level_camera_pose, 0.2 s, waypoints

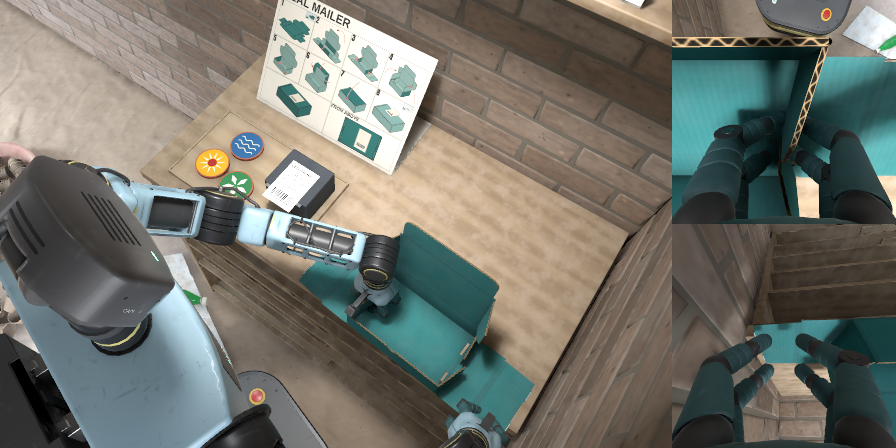R 253 1121 175, 33 87 37, -75 0 66, 23, tips 19 -20 131, 19 19 131, -19 19 131, -19 -19 131. L 71 1175 438, 1 100 0, -76 1 65, 0, tips 18 9 128, 19 -4 128, -19 -6 128, -19 6 128. Base. Camera 1989, -1 88 47, 100 1 0
R563780294533587537425500566023t500500500i500500500m500500500r500500500 L518794360501600500424501565000t500500500i500500500m500500500r500500500 B500500500

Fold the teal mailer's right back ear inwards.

R563779295529589534425500566030t500495500i500505500m500505500r500494500 L517796360500600500424501565000t500481490i500527481m500530480r500470480
